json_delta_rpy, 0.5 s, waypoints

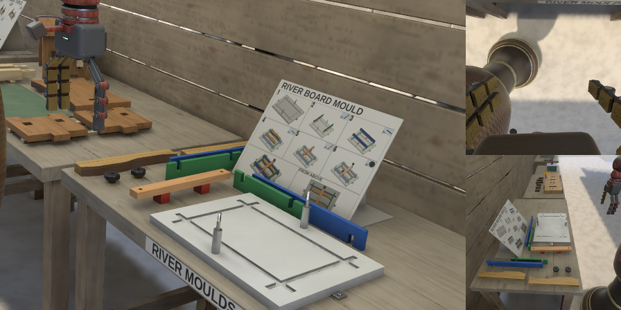R 205 -328 1123, 0 0 -100, 0 -100 0, 132. Base. Camera -367 -1319 1464, 67 67 -32, 73 -67 10

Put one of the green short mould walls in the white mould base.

{"arm": {"position": {"x": 5.6, "y": -0.4, "z": -1.7}, "rotation": {"roll": 0.0, "pitch": 0.3, "yaw": 0.0}}, "base": {"forward": 71.4, "left": -5.5, "turn_left": 0.0}}
